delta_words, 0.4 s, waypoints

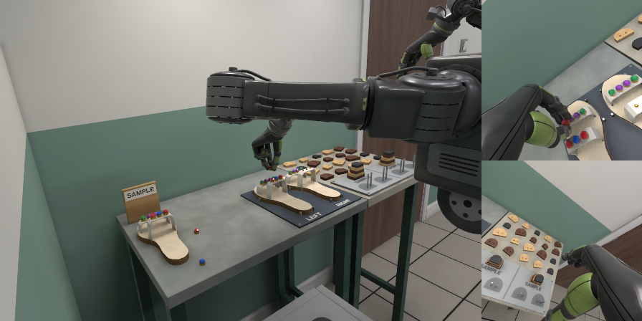R 569 74 1017, 0 100 0, -44 0 90, 96, tips 15 -12 123, 21 106 124, 4 106 125, -13 107 122, -28 104 102. L 77 315 909, 3 100 0, 56 -1 -83, 6, tips 15 -37 125, 24 -57 126, 6 -57 125, -10 -41 60, -21 -40 55. Camera 424, -2 30 95, 100 7 0

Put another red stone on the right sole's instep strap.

R right 0 tipaway 0 L right 88 up 8 away 36 cw 1 tipright 1 close 6t501493498i500504498m500503499r500501501l501500501
